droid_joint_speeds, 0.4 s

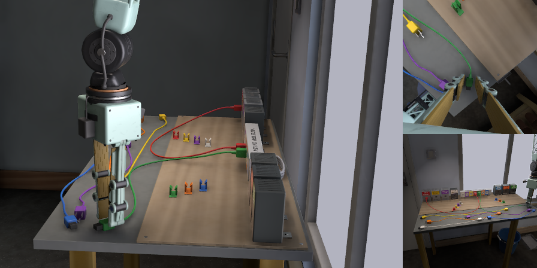R joints 3 49 143 0 -11 136, 494 -25 839, 0 0 -100, 66 -75 0, 36. Torso joints 222. Base. Camera 729 -1161 1330, -4 96 -27, 100 5 3

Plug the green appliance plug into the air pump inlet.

[-0.01, 0.03, 0.00, 0.04, -0.03, -0.03, 0.79, 0.000, 0.000, 0.000, 0.000]
